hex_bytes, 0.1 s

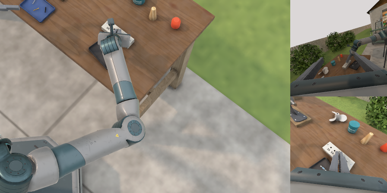R -73 1516 853, 6 74 67, 100 0 -9, 5. L -450 1261 883, 100 7 2, 1 17 -99, 128. Camera 1567, 3 94 34, 100 -3 0

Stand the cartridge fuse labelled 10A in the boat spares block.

7F47F2810800800800F6A800800800800800800000
